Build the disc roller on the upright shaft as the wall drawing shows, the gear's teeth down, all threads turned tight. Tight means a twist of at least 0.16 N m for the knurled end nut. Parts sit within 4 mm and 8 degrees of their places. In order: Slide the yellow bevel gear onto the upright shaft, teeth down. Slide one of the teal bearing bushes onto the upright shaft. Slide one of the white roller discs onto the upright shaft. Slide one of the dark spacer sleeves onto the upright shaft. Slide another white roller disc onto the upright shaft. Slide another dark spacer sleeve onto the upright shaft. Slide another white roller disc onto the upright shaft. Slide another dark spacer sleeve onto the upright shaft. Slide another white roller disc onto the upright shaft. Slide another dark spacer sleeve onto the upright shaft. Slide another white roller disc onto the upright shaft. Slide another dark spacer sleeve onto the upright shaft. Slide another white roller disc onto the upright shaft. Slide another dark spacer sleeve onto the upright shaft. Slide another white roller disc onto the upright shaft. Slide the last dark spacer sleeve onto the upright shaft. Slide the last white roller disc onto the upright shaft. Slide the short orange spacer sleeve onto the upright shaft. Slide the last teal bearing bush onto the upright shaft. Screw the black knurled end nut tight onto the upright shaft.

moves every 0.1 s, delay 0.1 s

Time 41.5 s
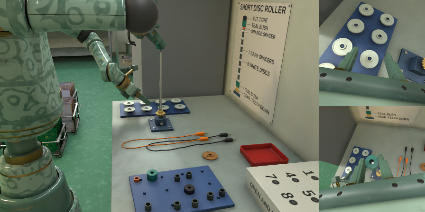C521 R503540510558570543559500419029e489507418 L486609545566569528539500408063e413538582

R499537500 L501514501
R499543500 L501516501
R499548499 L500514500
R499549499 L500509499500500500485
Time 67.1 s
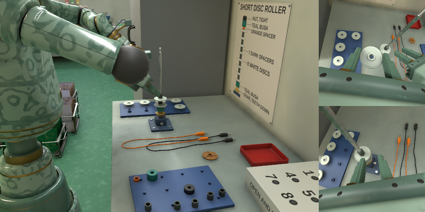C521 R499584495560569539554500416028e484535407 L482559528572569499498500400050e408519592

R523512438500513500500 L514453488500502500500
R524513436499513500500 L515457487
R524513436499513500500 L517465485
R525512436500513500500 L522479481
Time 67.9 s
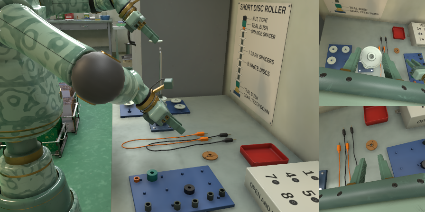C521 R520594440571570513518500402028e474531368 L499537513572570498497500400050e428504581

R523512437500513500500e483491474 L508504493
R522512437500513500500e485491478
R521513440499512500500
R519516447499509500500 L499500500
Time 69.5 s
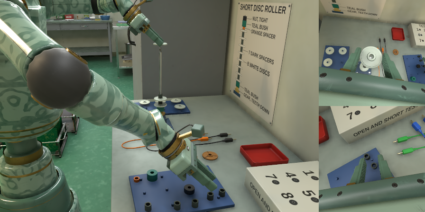C521 R536608395572569493490500401028e463527352 L502538511572569498497500400050e432505576

R500510501 L500505500
R500516501 L500508500
R500518501 L500512500
R499515500 L499517500
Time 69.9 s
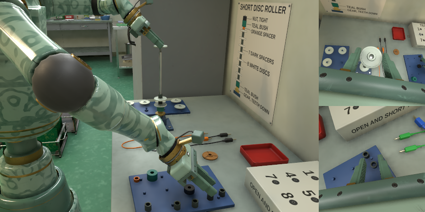C521 R536613395572569492490500401028e464529354 L503541511572570498497500400050e432507576

R499509499500500500484 L499522500
R499505500 L499530500
L500537500
L500543500
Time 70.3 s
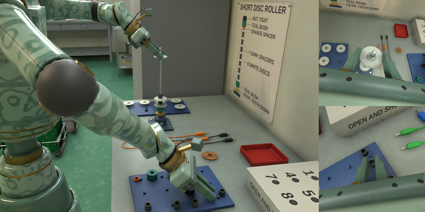C521 R536617395572569492490500401015e464532356 L502553510572570498497500400050e432513576

L499544500
R500500501500500501496 L499544500
L499543499
R500496501 L499539499
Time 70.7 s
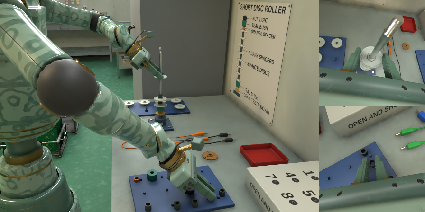C521 R536617395571570492489500401015e464532356 L503572511572570498498500400050e430525575

R499490501 L499534500
R498480505500499500500 L499522500
R497471512500497499500 L499512500500500500513
R494468524500496500500 L499504500
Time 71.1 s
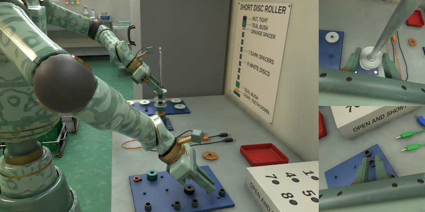C521 R535611397572570493491500400015e464530354 L503585511572570498498500400050e428533573

R491467534500495500500e506489502 L499501500
R489468539500493500500
R488467542500492500500 L499499500
R488468544500493500500 L495497500
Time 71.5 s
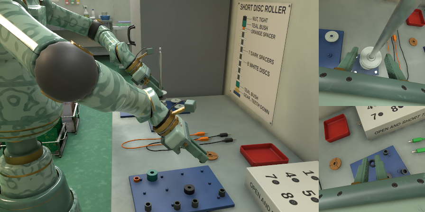C521 R531596412572570500500500400015e466525354 L503586510572570498498500400063e428533573

R489468543500493500500 L490493501
R489468543500493500500 L480489501
R487468543500493500500 L472487502
R487467544500492500500e517492520 L470491510500499500500
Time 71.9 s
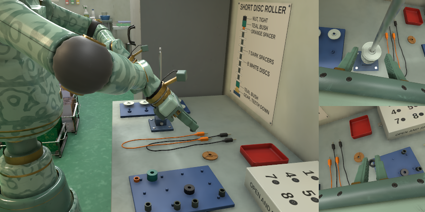C521 R526582431571570508511500401015e471523359 L496582511572569498497500400063e426533575

R488468543500492500500e518491522 L474496520500497500500
R488468543501493500500e518491525 L483502533500496500500
R488468543501493500500 L495507543501495500500
R488467544500493500500 L506510543501493500500
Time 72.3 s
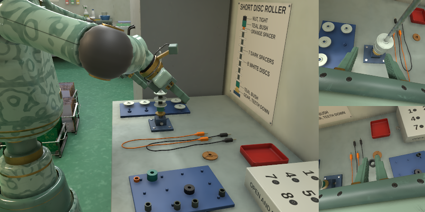C521 R521568450570569517523500403015e478520369 L487582522572569501502500400063e417531583

R487468543500493500500 L516514538500493500500
R488468542500492500500 L527518529500492500500
R488468542500492500500 L536520521500492500500e517503488
R488468543500493500500 L542521516500492500500
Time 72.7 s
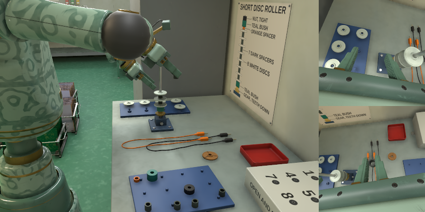C521 R515554469568569524534500406015e485515383 L496589537571569510514500401063e413531586

R488468542500493500500 L543521515500492500500
R487468542501492500500 L541523514500492500500
R486469543501492500500 L539523514500492500500
R486475542500491500500 L533523515500494500500
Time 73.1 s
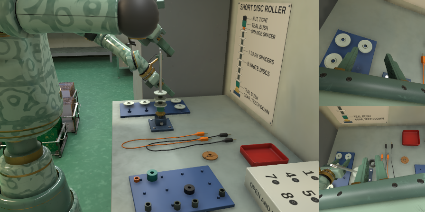C521 R510540488564570532544500410015e489507399 L515599544569570518526500403063e423534577

R486483542500490500500 L526522517500496500500
R487493539501490500500 L516517514
R489502533501492500500 L508511509
R493505521501495500500 L502505504
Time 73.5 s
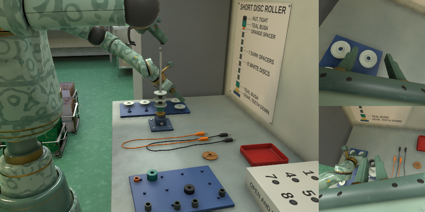C521 R504535506559570540556500417015e490503413 L525607551568570522531500405063e430538568

R496505511 L500502500
R498503504
hold
hold
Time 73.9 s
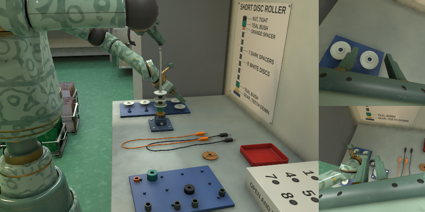C521 R503536511558570543559500419015e489505418 L526608551569570522530500405063e430538567

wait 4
R499500499
hold
R500499499
hold
R499501500 L500501500
R499504500 L500506500
R499507500 L500512500
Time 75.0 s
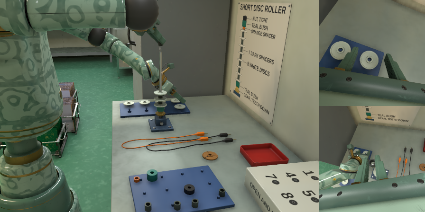C521 R503537510558570543559500419015e489505418 L526609551569570522530500405063e430538567

R499512499 L500517500
R499519499 L499517500
R500526500 L499513499
R499534500 L499506500500500500485
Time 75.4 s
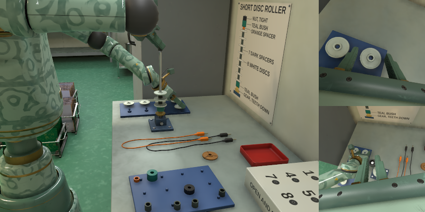C521 R503542510558570542559500419015e489509418 L526615551568570522530500405063e430542564

R499542500500499499500
R499547500 L499500500
R499549499
R499546499 L500500500500500500496
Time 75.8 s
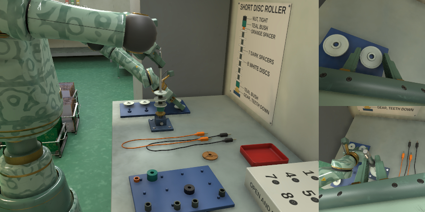C521 R503560510558569542559500419015e488520417 L526617551569570522530500405051e430543563

R499542500
R498532500 L500498500
R499520499 L500493500
R499509499500500500513 L498482499
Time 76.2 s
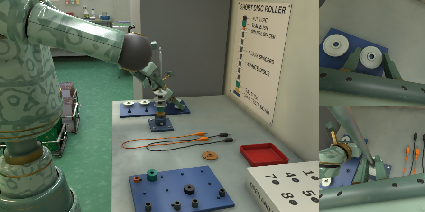C521 R503579510558569542559500419015e485530418 L526617551568570522530500405051e430543563

L495471498
R499500500 L490461496
L484454494
R498498498 L481452492500501500500
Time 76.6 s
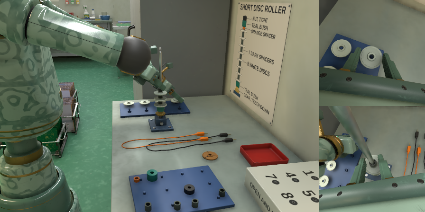C521 R503581510558569542559500419028e484531418 L523605550569569522530500405051e428537570

R495495496 L479451491e490476522
R490491491 L478449491
R486488483500501500500 L477449490500501500500
R491490473500503500500 L477450490500502500500
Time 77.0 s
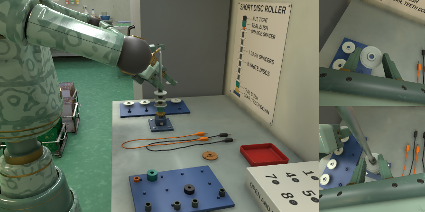C521 R501579508558569542559500419028e485531416 L514584547569569521529500404051e423528580

R502498462500506500500 L477451490500503500500
R513506453500509500500 L478451489500505500500
R522512447500511500500 L478451489500506501500
R526515444500512500500 L478449489500507501500
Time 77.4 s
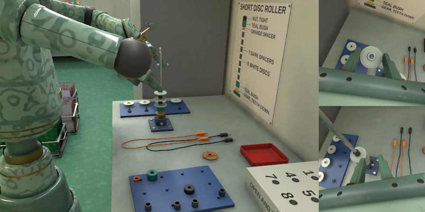C521 R501578493562569538552500415028e485531403 L504563542570569517524500403051e418518587

R527515444500511500500 L477450489500508500500
R527515445500511500500 L479453487500508500500
R527514444499512500500 L484458484500508500500
R527515443499512500500 L493471478500507501500e507480496
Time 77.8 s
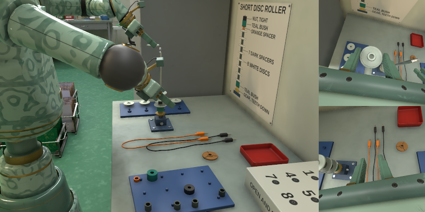C521 R512585468567569527537500407028e482531384 L494542537572569509513500401051e413507591

R526515445500512500500 L505487471500507501500e519487488
R526514445500511500500 L514499465500506500500
R527515444500511500500 L517505463499506499500
R526515444500511500500 L517507466499505500500
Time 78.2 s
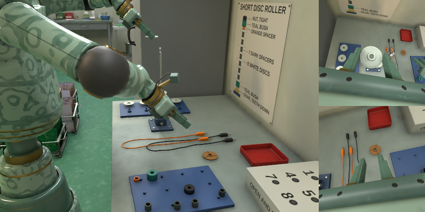C521 R524591444571569514520500402028e476529369 L495535525572570502502500400051e420501586

R525513444499512500500 L514507471500503500500
R525514445499512500500e491493484 L511505478
R525515446500511500500 L507503486
R521516452500509500500 L503502493
